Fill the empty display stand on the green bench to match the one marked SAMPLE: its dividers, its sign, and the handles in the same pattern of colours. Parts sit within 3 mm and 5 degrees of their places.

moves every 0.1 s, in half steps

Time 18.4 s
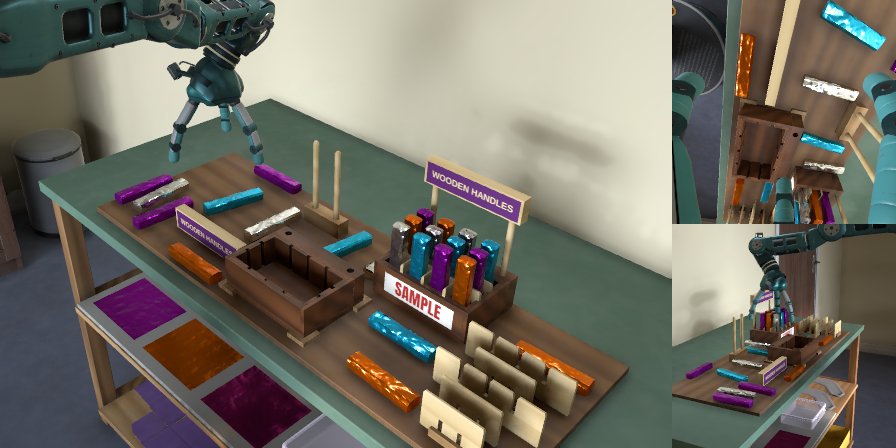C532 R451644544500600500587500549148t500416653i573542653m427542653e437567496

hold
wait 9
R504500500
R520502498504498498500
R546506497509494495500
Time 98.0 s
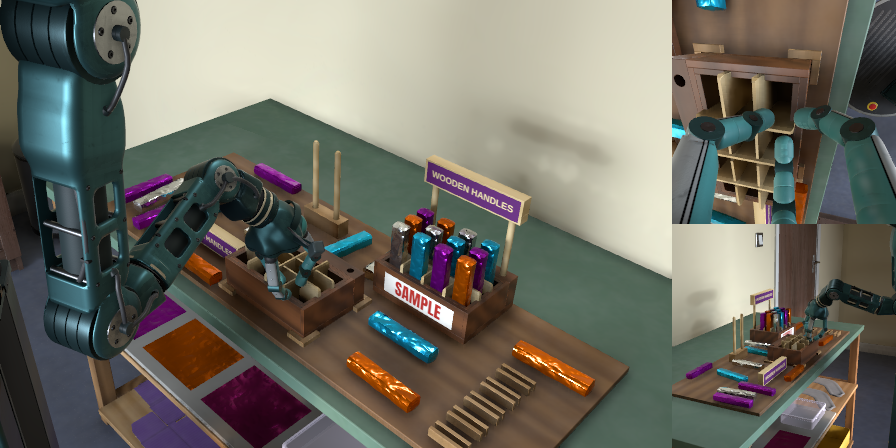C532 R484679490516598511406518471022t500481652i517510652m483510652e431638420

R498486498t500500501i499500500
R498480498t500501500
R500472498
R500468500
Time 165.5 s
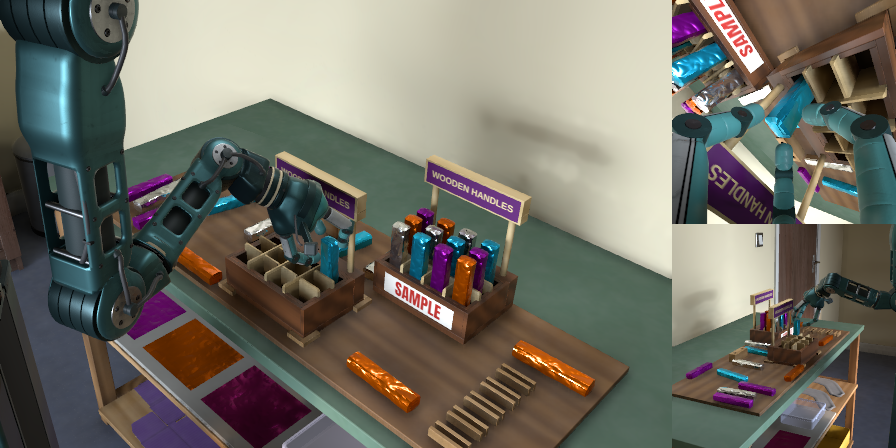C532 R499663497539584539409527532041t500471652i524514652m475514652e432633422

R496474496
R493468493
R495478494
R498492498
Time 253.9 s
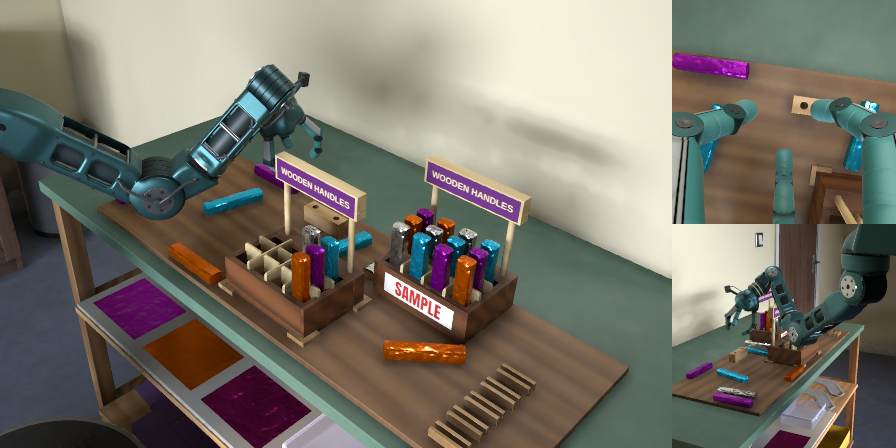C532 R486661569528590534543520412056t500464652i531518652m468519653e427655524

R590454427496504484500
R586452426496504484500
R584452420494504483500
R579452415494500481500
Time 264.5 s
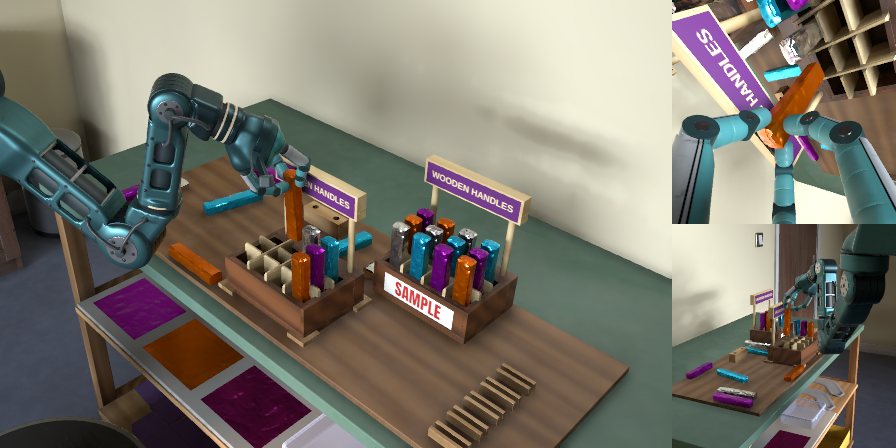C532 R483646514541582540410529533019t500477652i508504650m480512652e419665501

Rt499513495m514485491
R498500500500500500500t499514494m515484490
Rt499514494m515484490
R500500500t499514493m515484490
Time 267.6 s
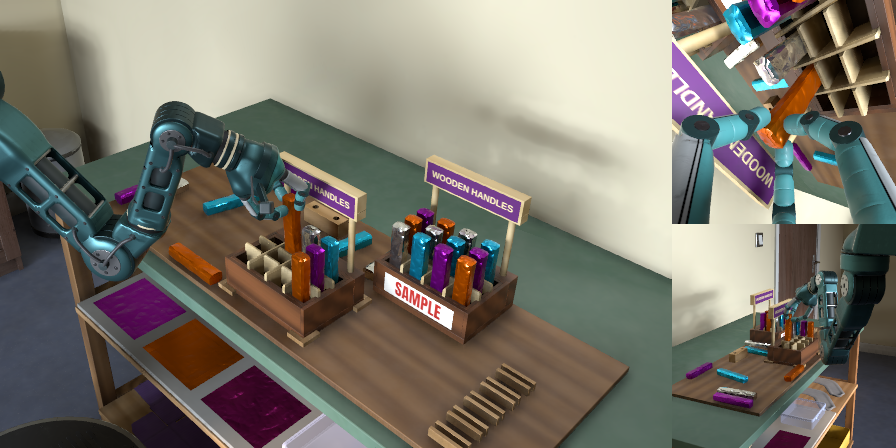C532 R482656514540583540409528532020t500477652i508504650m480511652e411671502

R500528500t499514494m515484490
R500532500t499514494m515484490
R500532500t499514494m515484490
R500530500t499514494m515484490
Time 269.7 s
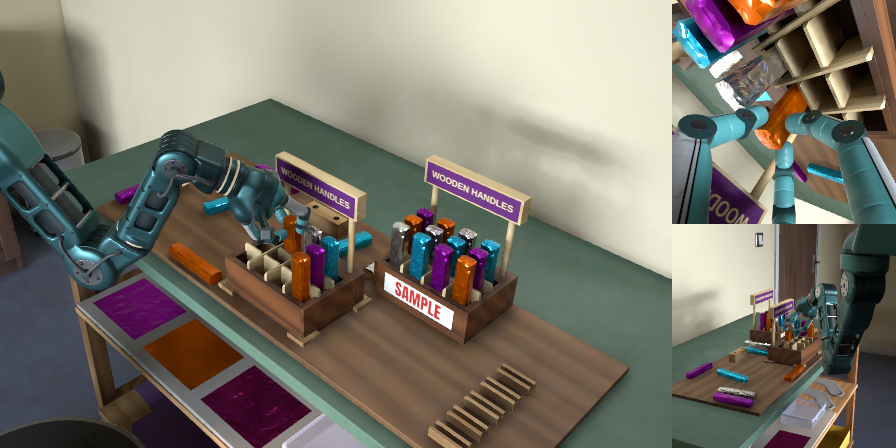C532 R482668514540583540409528532024t500474652i509505650m478513652e403677503

hold
hold
hold
Rt500498500i503502501m497501500
R500498500t500494500i511506501m495503500
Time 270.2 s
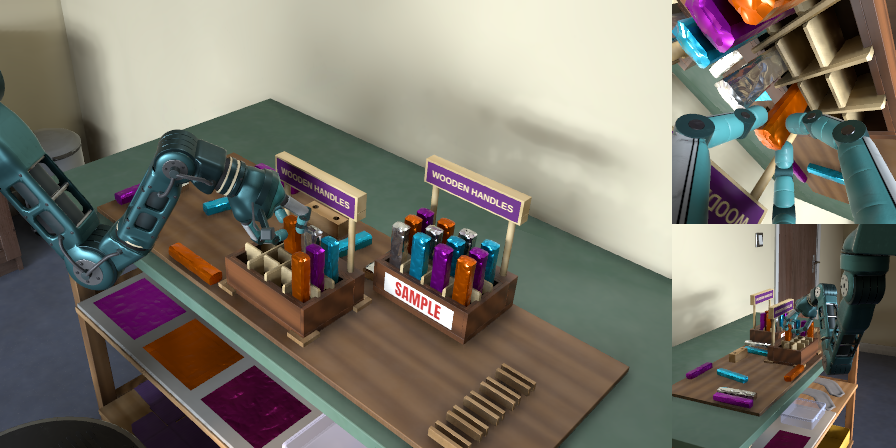C532 R482668514540583540409528532025t500474651i510506650m478513652e403677503

Rt500494501i514508502
R500496500t500497501m498501501
R500494500t500501500i507504501m501499500
R500494500t500503500
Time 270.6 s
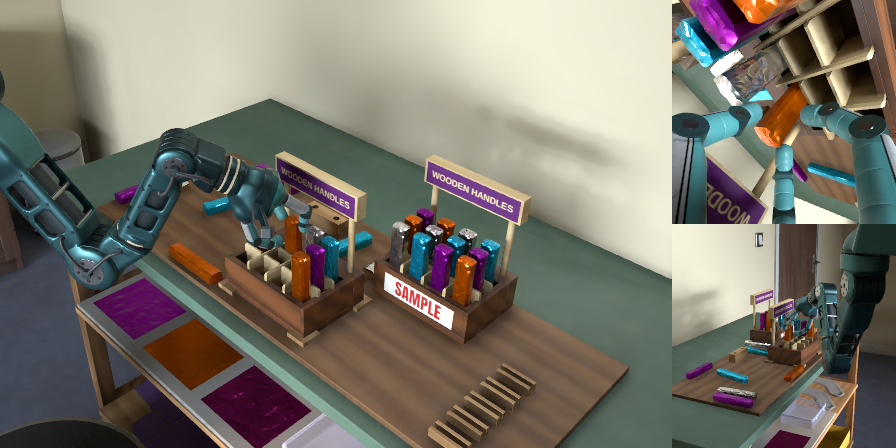C532 R482667514540583540409528532042t500468652i523513652m474515652e404677503

R500492500m501499500
R500490500
R500490500
R500490500
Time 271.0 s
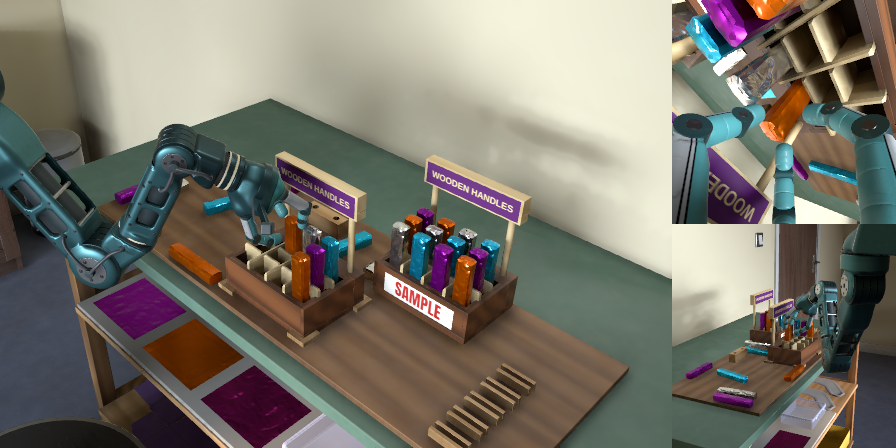C532 R482665513540583540410528532041t500471652i525514652m475514652e405676503

R500486500
R498480500
R496472496
R493468493
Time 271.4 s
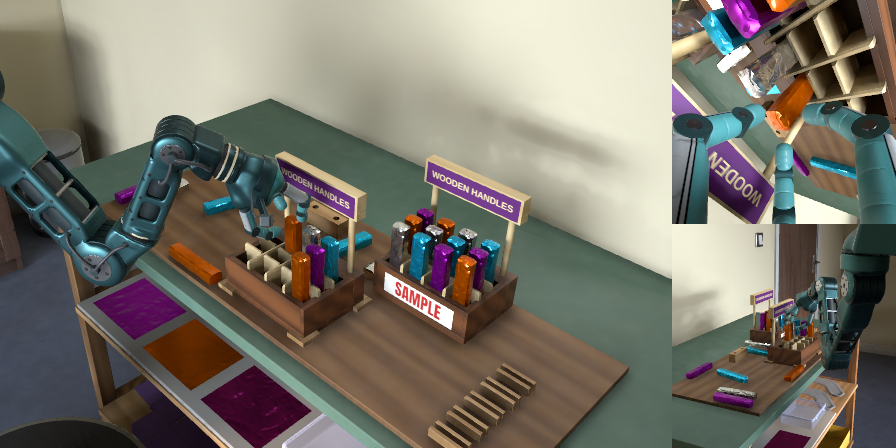C532 R482662513540583540410528532041t500471652i525514652m475514652e408674502

R495478494
hold
hold
hold
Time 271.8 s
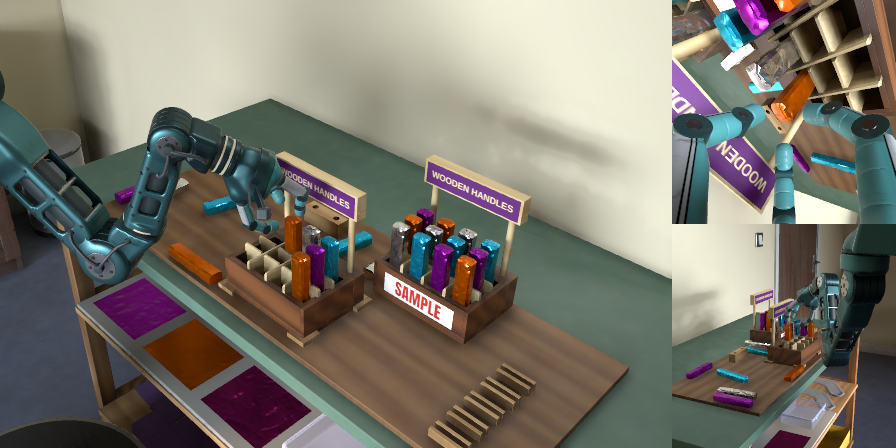C532 R481658512540583540410528532041t500471652i525514652m475514652e410673501

R500482500t500494500i506503500m495503500
R500462500t500488500i510506500m490506500
R500450500
R500448500
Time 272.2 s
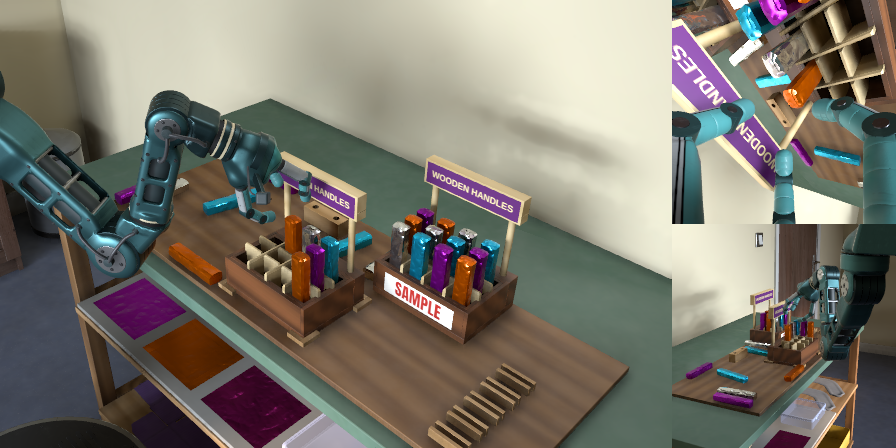C532 R481650512540583540410528532062t500460652i534519652m466519652e415669500

R500452500
R498460500
R498476500
R500492500
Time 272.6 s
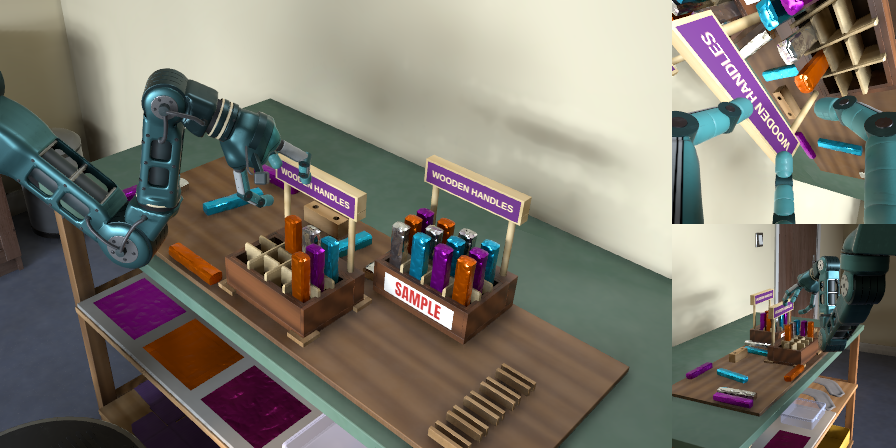C532 R481643512540583540410528532064t500459652i535520652m465520652e421663499

hold
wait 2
R500502500
R500510500e500510502
R500526500e502526502
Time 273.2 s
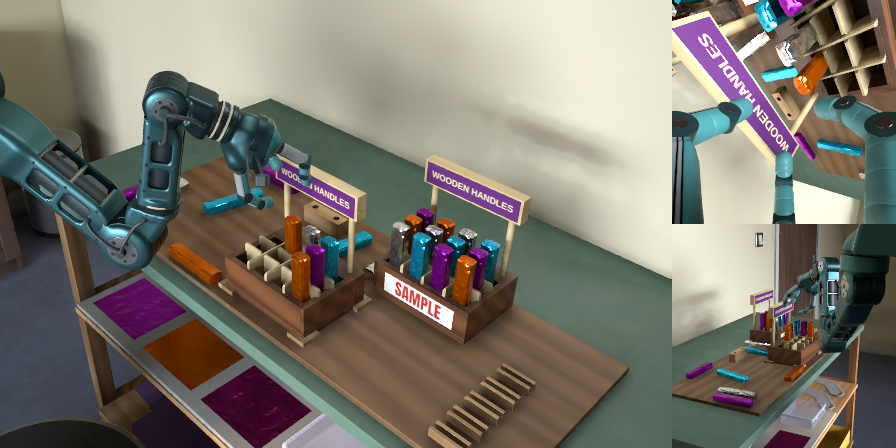C532 R481645512540583540410528532064t500459652i535520652m465520652e421663499

R500540500e502540502
R500544500e502544502
R500538500e502538502
R500526500e502526502
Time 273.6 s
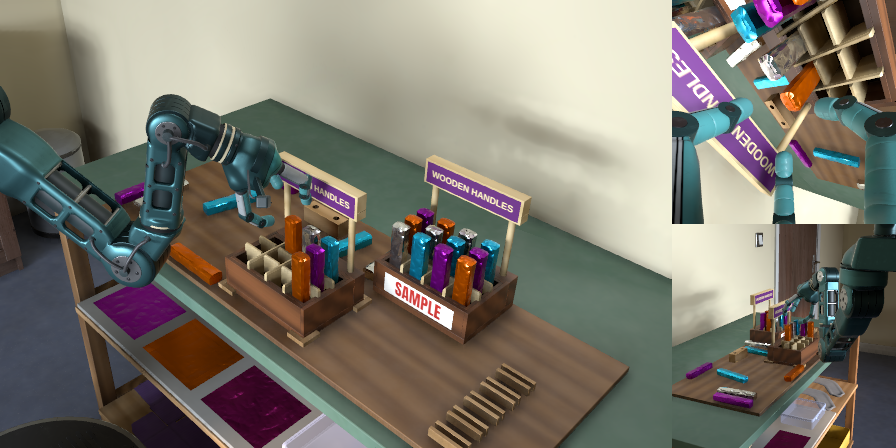C532 R481653512540583540409528532064t500459652i535520652m465520652e421672499

hold
hold
hold
hold
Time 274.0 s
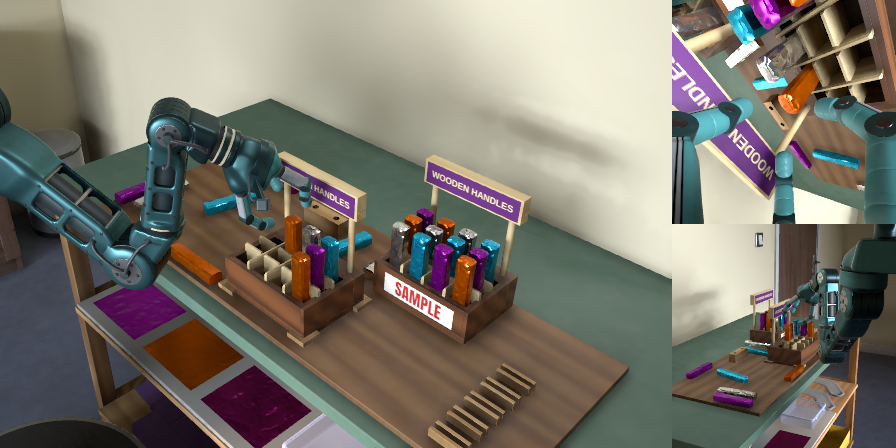C532 R481654512540583540410528532064t500459652i535520652m465520652e421674499

R504476500502500502500
R512448501506500501500
R527428507504504500500
R542422519500510500500
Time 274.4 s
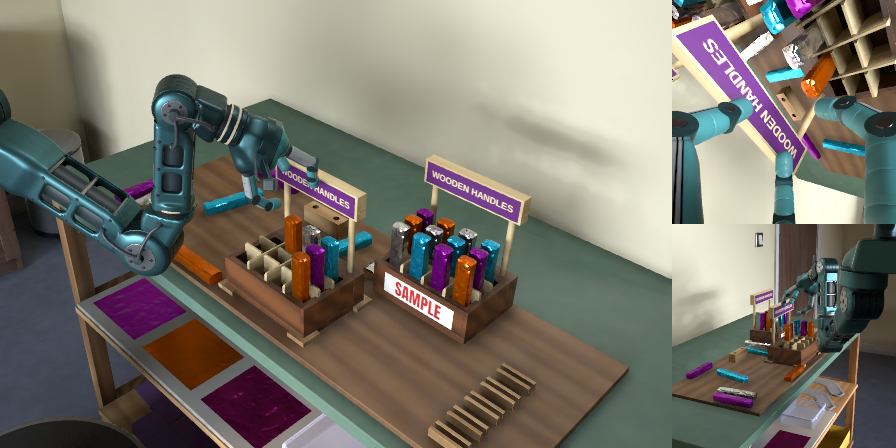C532 R484645513540582541410527534064t500459652i535520652m465520652e427666498

R561426545495516507500
R576444572488522515500
R571474597479526525500
R552506609471528531500
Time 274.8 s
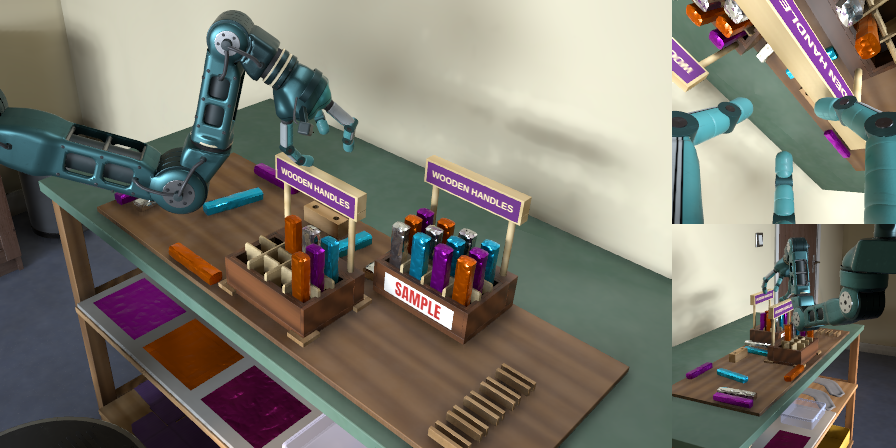C532 R500633529533591526413518546064t500459652i535520652m465520652e439647516

R527532596466526538500
R508550574465524544500
R504566554468522542500
R510584539474516533500
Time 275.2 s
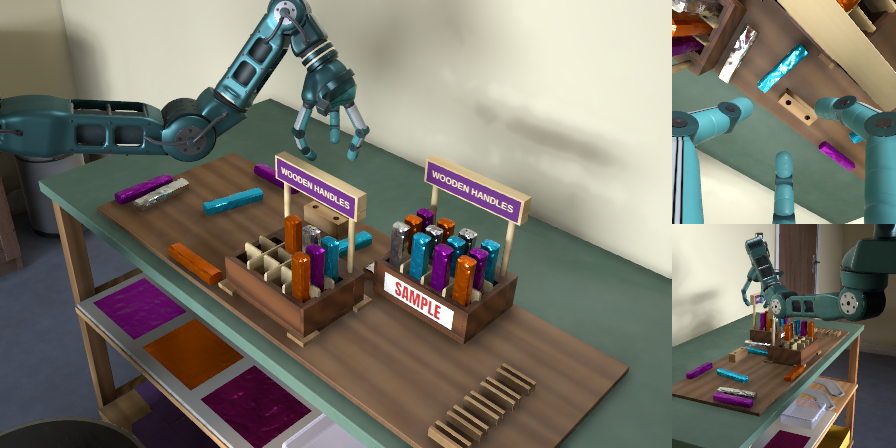C532 R502645543504600499419504558064t500459652i535520652m465520652e439633537

R519596528479512525500
R524608517490514515500
R525618509499516506500
R525614503506520497500
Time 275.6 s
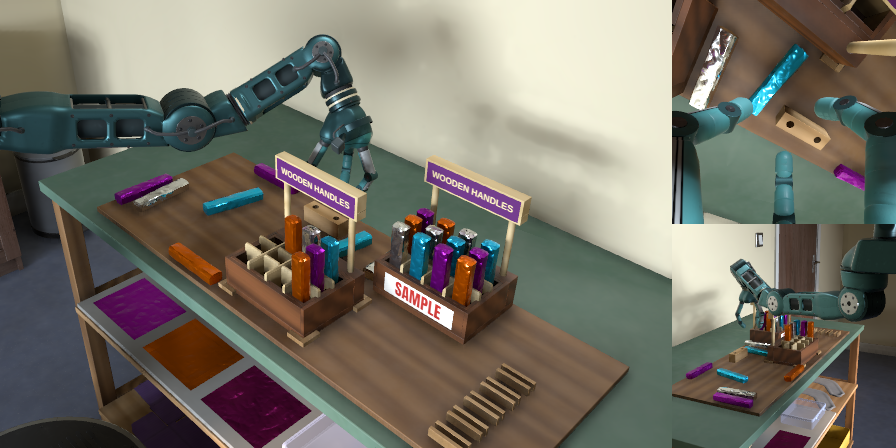C532 R506669547493600493425499567064t500459652i535520652m465520652e438630540

R522600502509524491500
R518582500509524489500
R514562498507520489500
R508534497503512494500
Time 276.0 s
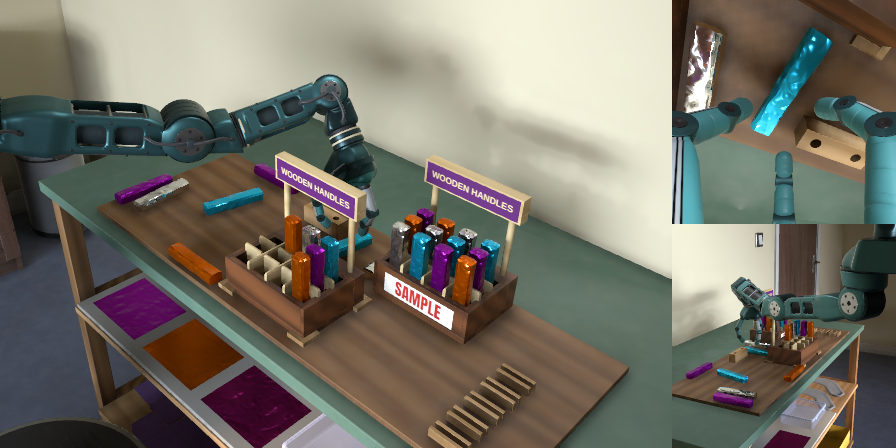C532 R510685547499600499437500578064t500459652i535520652m465520652e438635539

R502510500502504498500
hold
R500500500
hold
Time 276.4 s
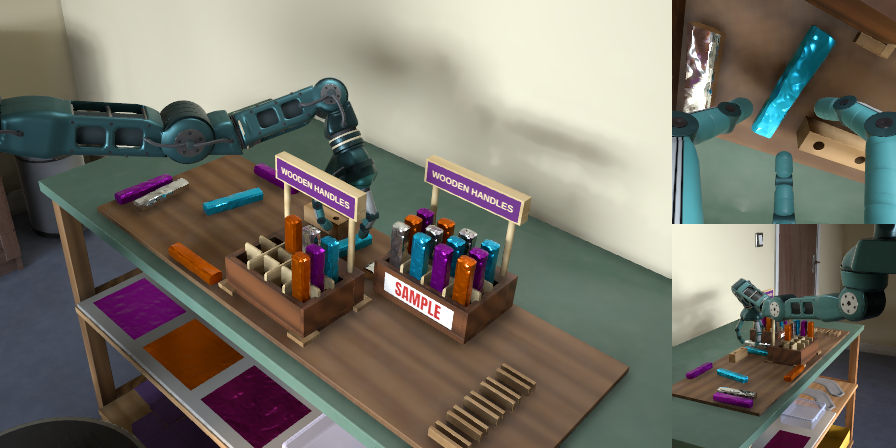C532 R510685547500600500437500578064t500459652i535520652m465520652e437635539

R500502500
R500514500500502500500
R500530502
R502538502500502498500
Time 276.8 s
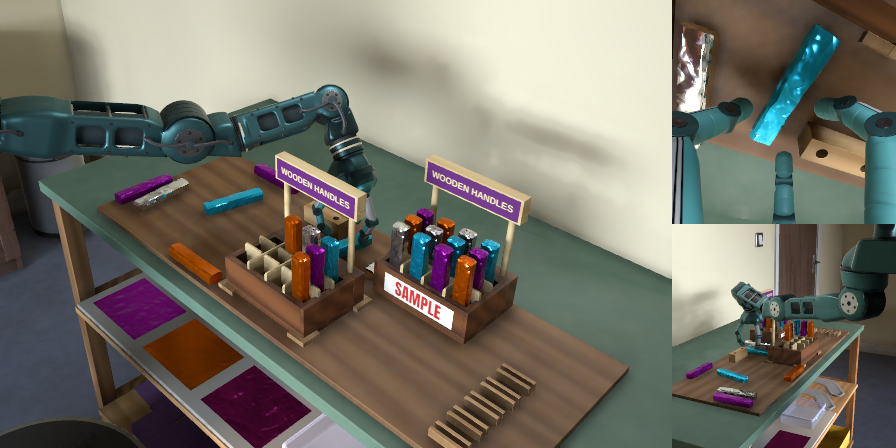C532 R510690547500600500438500579064t500459652i535520652m465520652e437635539

R500538500
R500532500
R500524500
R500512500
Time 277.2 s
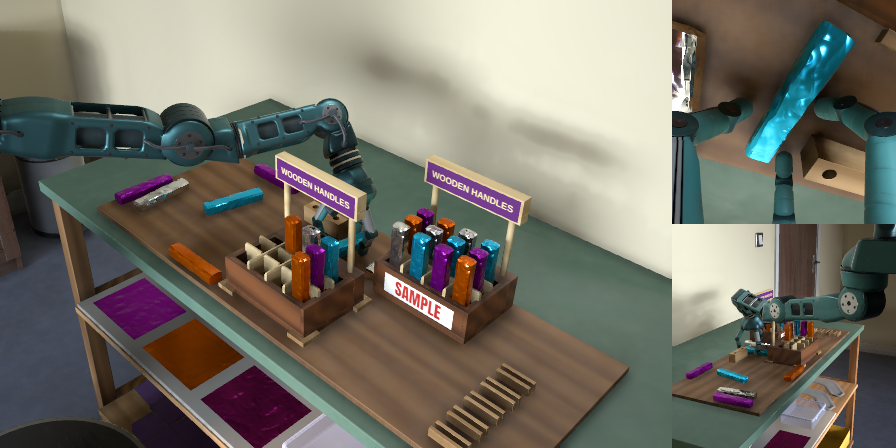C532 R510696547500600499439501579064t500459652i535520652m465520652e437636539

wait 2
R500500500
Rt500502500i498499500m502499500
Rt500504500i496498500m504498500
Rt500504500m504498500
Rt500504500i496498500m504498500
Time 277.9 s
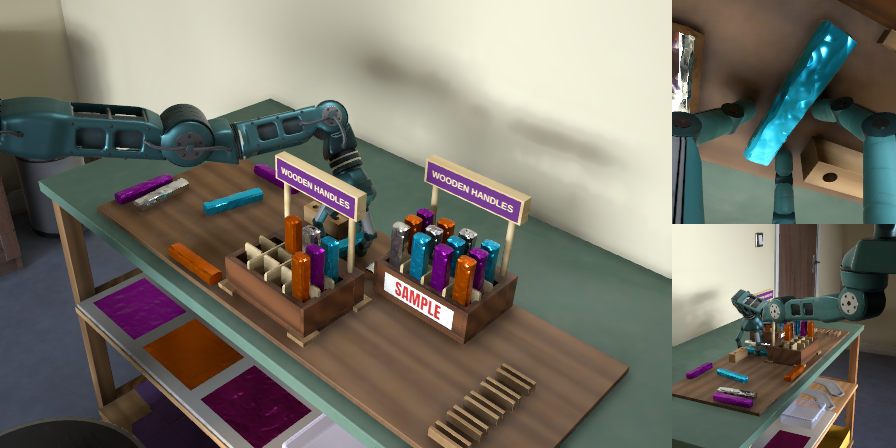C532 R510696547500600499439501579057t500463652i532518652m468519652e437637539

Rt500504500i496498500m504498500
Rt500504500i496498500m504498500
Rt500504500i496498500m504498500
Rt500504500i496498500m504498500
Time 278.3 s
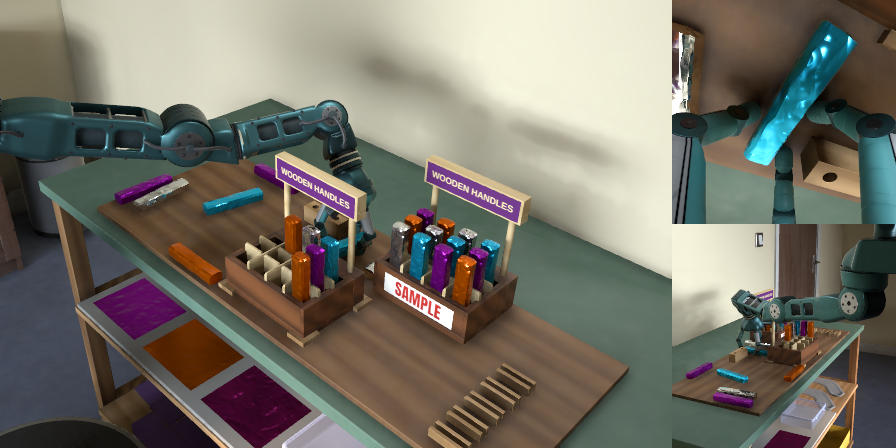C532 R510696547500600499439501579049t500467652i528516652m472516652e437637539

Rt500504500i496498500m504498500
Rt500504500i496498500m504498500
Rt500501500i496498500m504498500
Rt500499500i501500500m505497500
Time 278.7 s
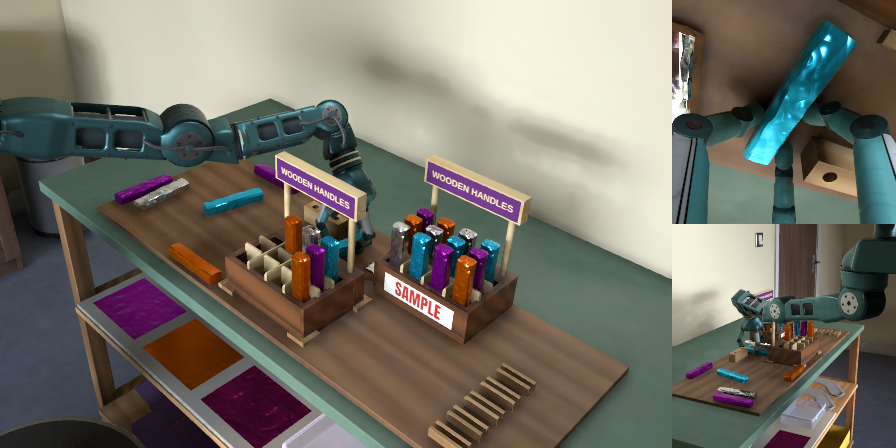C532 R510696547500600499439501579040t500470652i524514653m476514653e437637539

hold
Rt500504499i495497498m503498498
Rt500511497i488493496m508495496
Rt500515495i483490493m514492493
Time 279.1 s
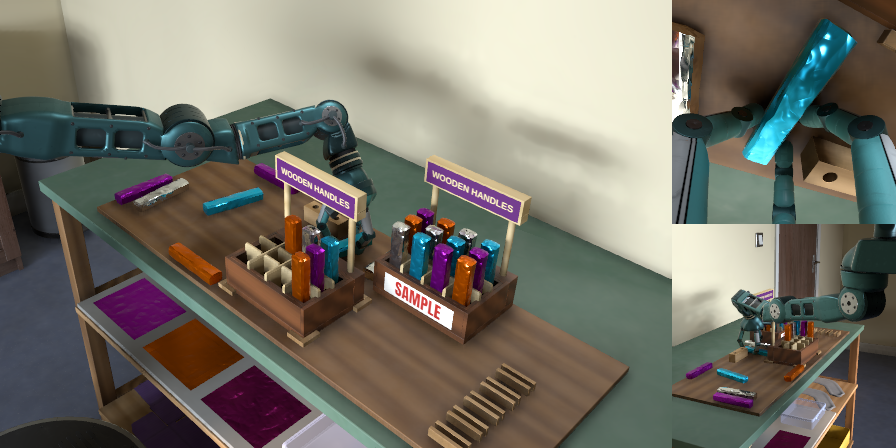C532 R510696547500600499439501579034t500471652i520512651m480512652e437637539

Rt500515494i486492494m514492493
Ri490494496m511493495
Ri493495496m508494496
R500494500i493494496m507494496
R500486500i493494496m507493496
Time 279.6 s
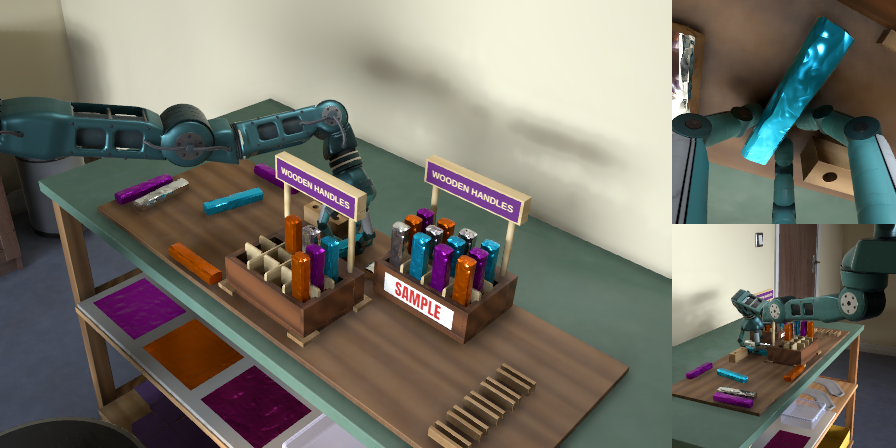C532 R510696547500600499439501579030t500470652i517510650m482510650e437637539

R500478500i494494496m507493496
R500474500i494493496m506492496
R500470500i494493496m506492496
R500468500i494492497m506491497
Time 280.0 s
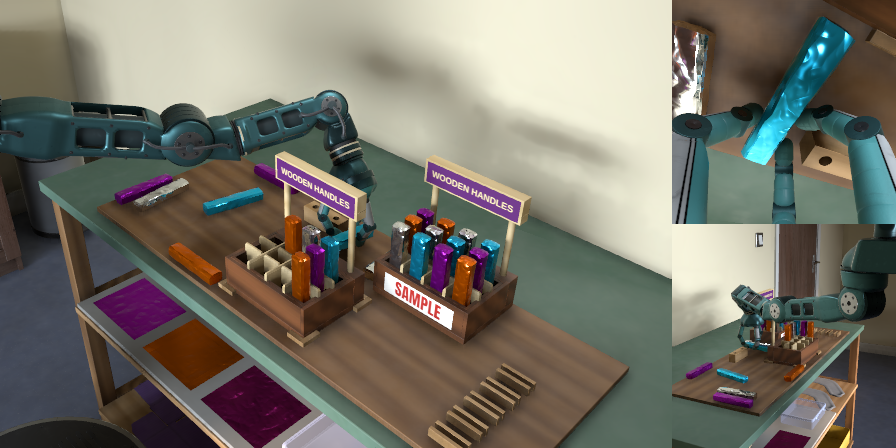C532 R510691547500600499439501579030t500470652i517510650m482510650e437636539

R500468500i495492497m505491497
R498472500i495492496m505491496
R498484500i495491496m505490496
Ri495491497m505490496
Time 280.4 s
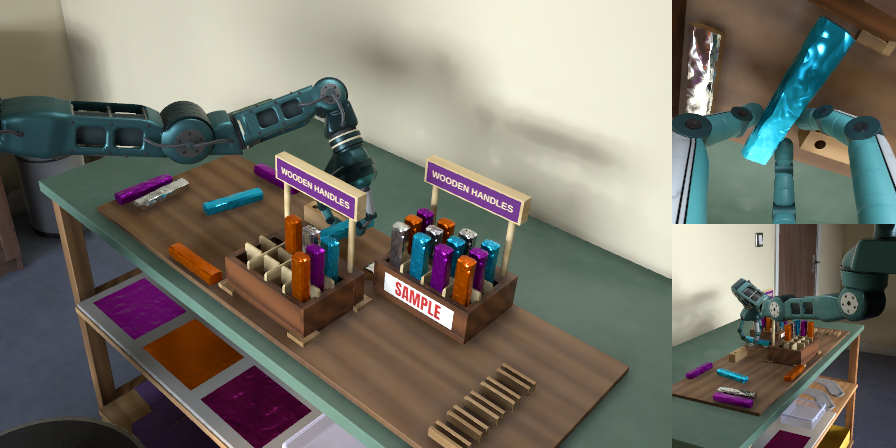C532 R510685547501600500439501579030t500470652i518510650m482510651e437635539

Ri496491497m504490496
Ri496491497m504490497
R500496502i496491497m503490497
R503486506500498500500i497491497m503490497
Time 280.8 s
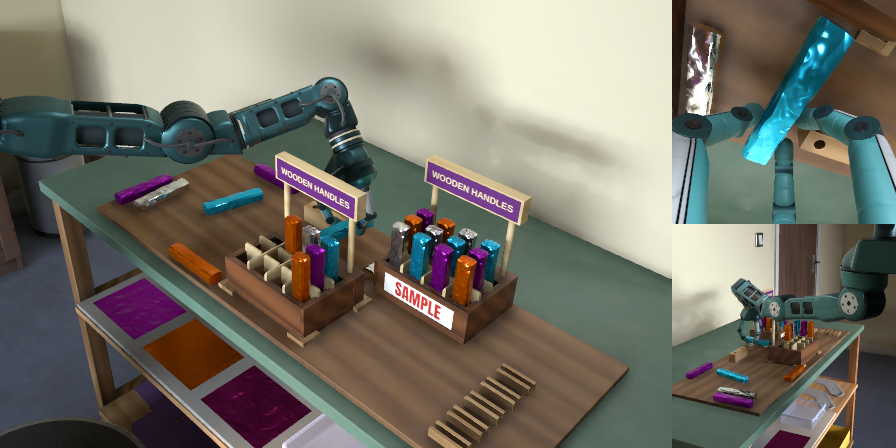C532 R510685547500600499439501579031t500470652i518510650m482510651e437635539

R505472509i497491497m503489497
R500466502t500516494i497490497m503489497
R495466492500502500500i497490497m503490497
R497480492i498490497m503490497
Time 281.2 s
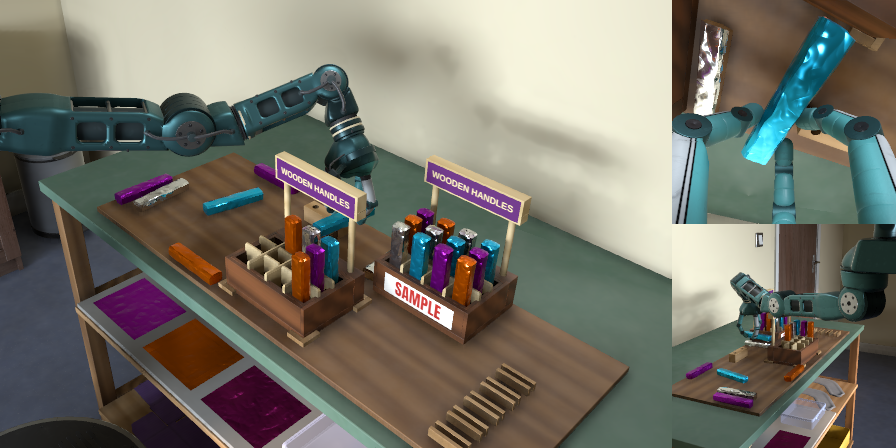C532 R510679547500600500438501579031t500470652i518510650m482510651e438632539

Ri498490497m503490497
Ri498490497m503490497
Ri498490497m503490497
R498498500i498490497m503490497
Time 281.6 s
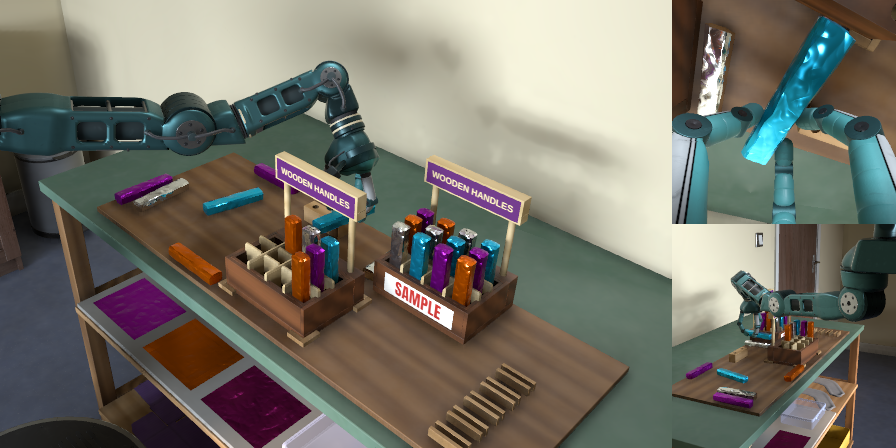C532 R510678547500600500439501579031t500470652i518510650m482510651e438631539

R498490500i498490497m503490497e500494500
R500476500i498490497m503490497e500476500
R500460500i498490497m503490497e502462500
R500452500i498490497m503490497e500456500
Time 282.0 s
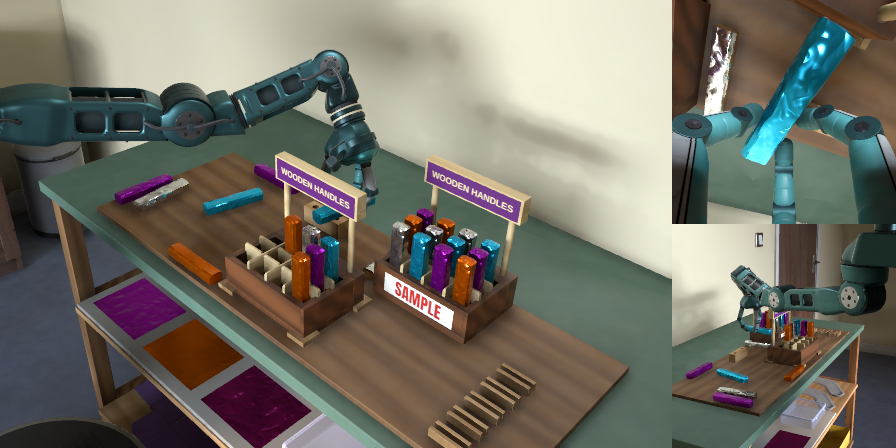C532 R510671547500600500439501579031t500470652i518510650m482510651e438627539

R500454500t500517493i498490497m503490497e500458500
R498464498i498490498m503490497e500464500
R498462500i498490498m503490497e500462498
R500456500i498490498m503490497e500456500
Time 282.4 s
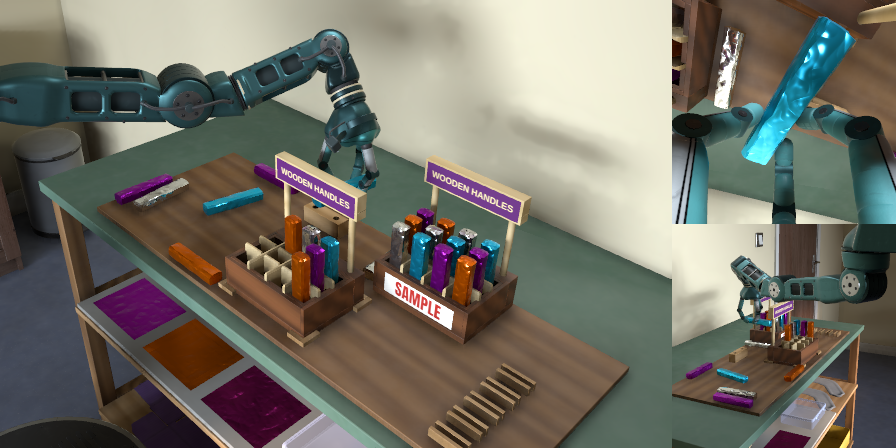C532 R510662547500600500439501579031t500470652i518510650m482510651e438618539

R500456500i498490497m503490497e500456500
R500462500i498490497m503490497e500460500
R500474500i498490497m503490497e500468498
Ri498490497m503490497e500482498
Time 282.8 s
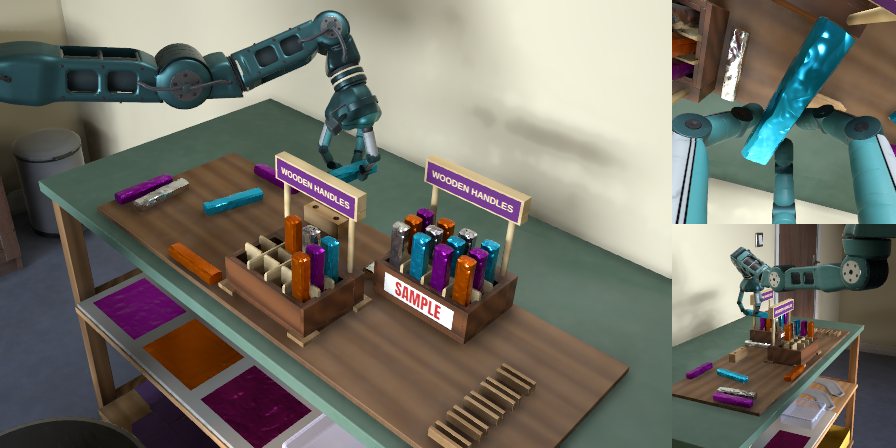C532 R510655547500600500439501579031t500470652i518510650m482510651e438610539

Ri498490497m503490497
Ri498490497m503490497
Ri498490498m503490497
Ri498490498m503490497
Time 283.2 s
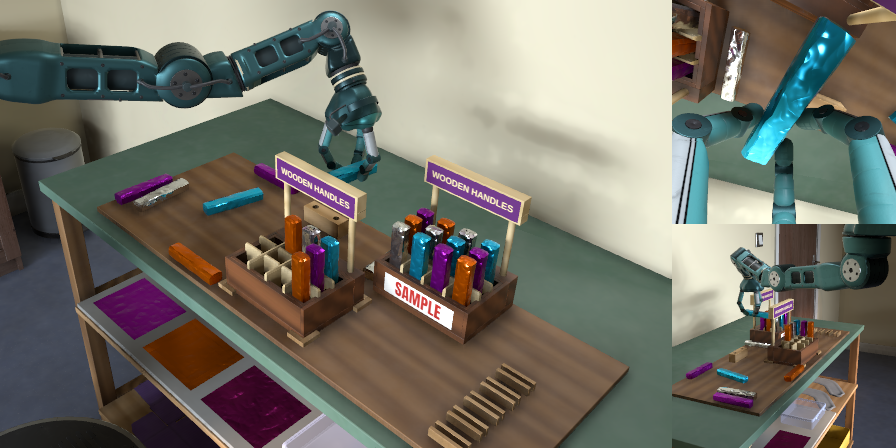C532 R510655547500600500439500579031t500470652i518510650m482510651e438609539

R496496502500498500500i498490498m503490497
R482496516500494502500i498490497m503490497
R463496532500490504500i498490497m503490497
R449498548500484504500i498490497m503490497
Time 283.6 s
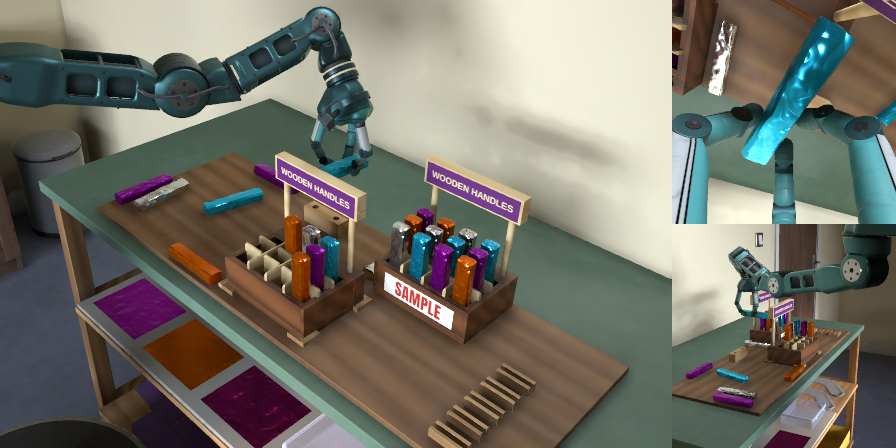C532 R505655552499600500434499575031t500470652i518510650m482510651e436614541

R438500555500480504500i498490497m503490497
R422508557498476504500i498490497m503490497
R411518548494476503500i498490497m503490497
R406538523488484499500i498490497m503490497
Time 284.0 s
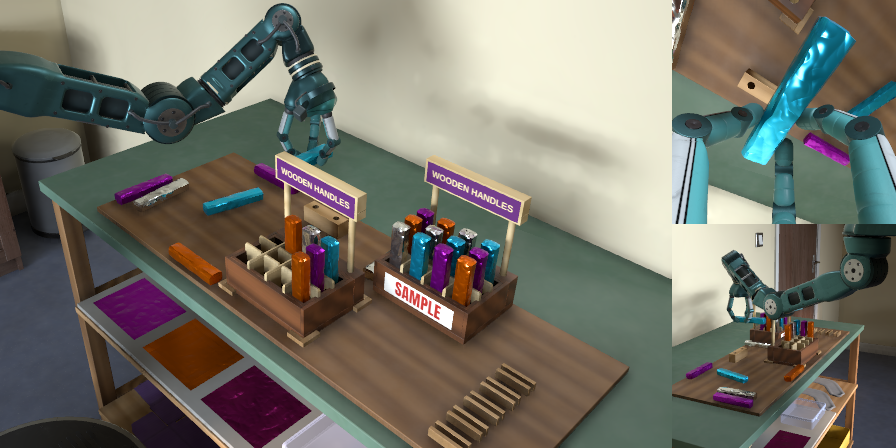C532 R488657563498600497423500563031t500470652i518510650m482510651e427630547

R407556496482490498500i498490498m503490497
R411570480482490502500i498490498m503490497
R418574471489488505500i498490498m503490497
R426578468502488502500i498490497m503490497
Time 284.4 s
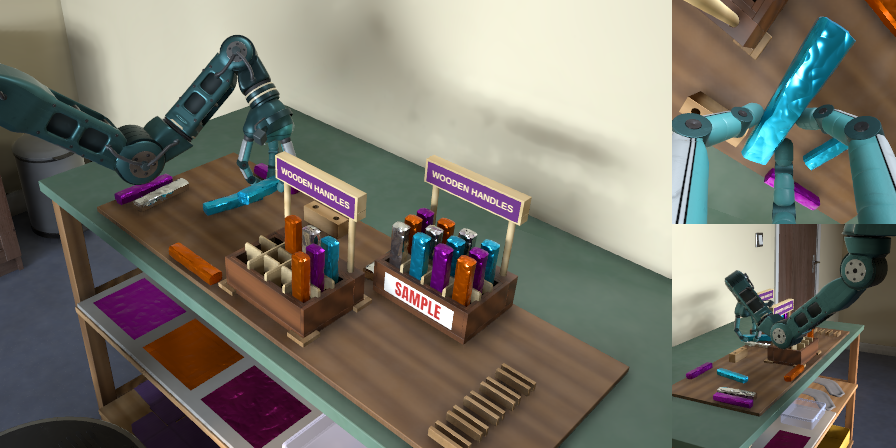C532 R469672558498599487418506556031t500470652i518510650m482510651e412651546

R432580469516492498500i498490497m503490497
R443576476520496498500i498490497m503490497
R456568485518500498500i498490497m503490497
R477558494510502499500i498490497m503490497
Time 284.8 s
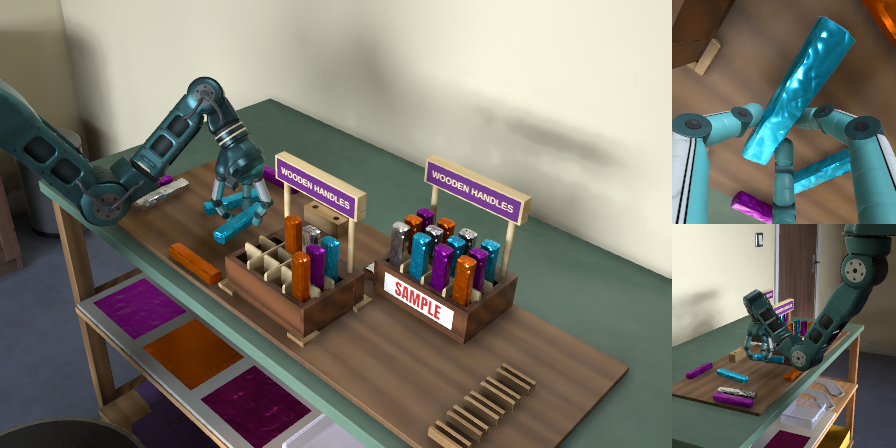C532 R458688554501600501416501555031t500470652i518510650m482510651e397666535

R494548499i498490497m503490497
R500528500500500502500i498490498m503490497
Ri498490498m503490497
Ri498490497m503490497
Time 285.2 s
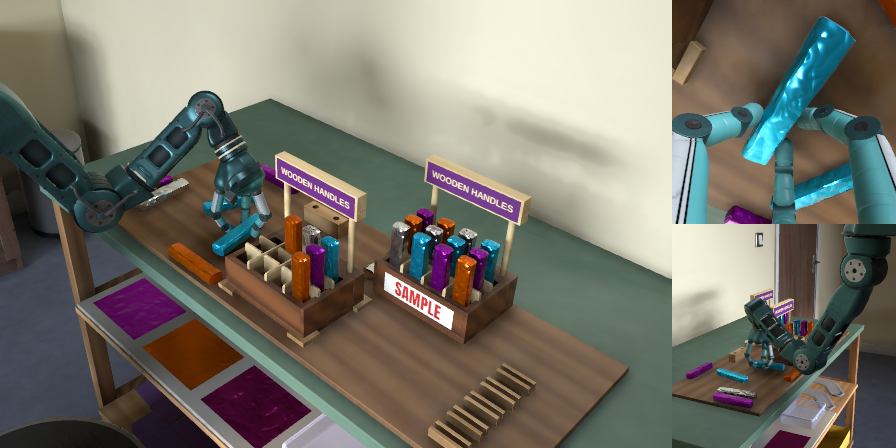C532 R458693554500600501416500555031t500470652i518510650m482510651e394668533

Ri498490497m503490497
R500500500i498490497m503490497
R500504500500500498500i498490497m503490497
R500508500i498490497m503490497
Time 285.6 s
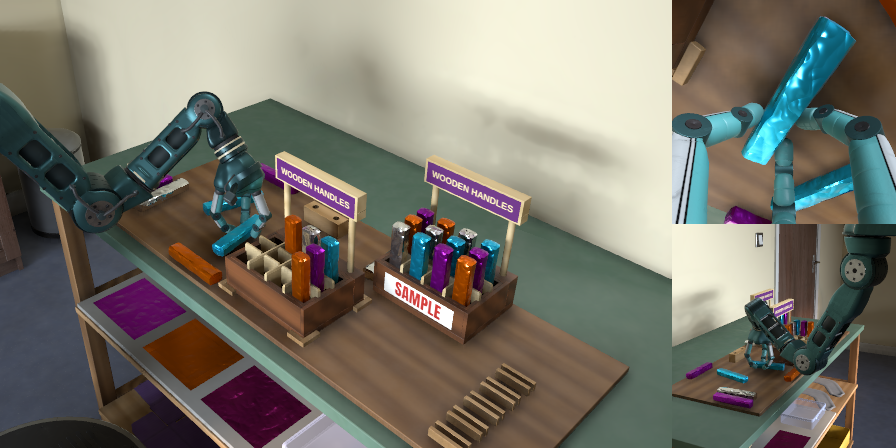C532 R458694554501600501416500555031t500470652i518510650m482510651e394668532

R500510500i498490498m503490497
R500510500i498490498m503490497
R500510500i498490498m503490497
R500510500i498490497m503490497
